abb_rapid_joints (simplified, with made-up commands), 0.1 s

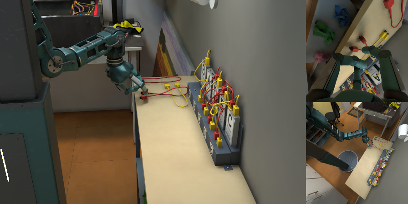R joints 51 12 88 0 -99 33, 324 -380 33, 7 -64 -76, 8 -76 65, 25, tips 0 15 120, 20 12 152, -20 12 152. Torso joints 720. Base. Camera -957 -283 688, 87 -10 -48, -11 -99 0
MoveAbsJ [50.8,11.8,87.6,0.0,-99.2,33.2], v10, fine, tool0;
g_MoveTo 24.6;
Set_thumb [0.0,14.8,119.6];
Set_index [20.2,11.7,152.2];
Set_middle [-20.4,11.8,152.3];
Set_torso [719.6];
Set_base [0.0,0.0,0.0];

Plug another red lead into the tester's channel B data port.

MoveAbsJ [50.7,11.6,85.5,0.0,-96.9,33.1], v100, fine, tool0;
Set_thumb [0.0,15.2,119.3];
Set_index [20.2,11.5,152.3];
Set_middle [-21.2,12.1,152.8];
Set_base [0.1,0.0,0.0];
